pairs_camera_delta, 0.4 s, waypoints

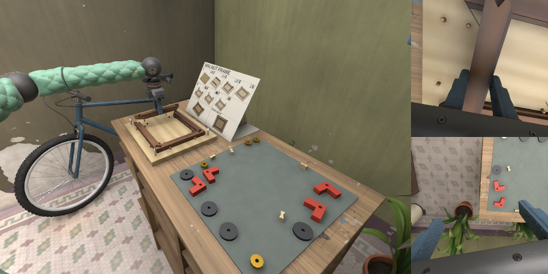R 319 -112 222, 3 84 54, -77 -33 55, 110. L -232 -131 992, 3 84 54, 56 43 -71, 31. Base. Camera 519, -3 -84 -54

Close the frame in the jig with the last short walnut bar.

R: position x=+1 y=+1 z=+0 | L: position x=-6 y=-6 z=+10 rotation rx=+0.3 ry=-0.1 rz=+0.3 grip=-31 | base forward=+0 left=+0 turn_left=+0.0
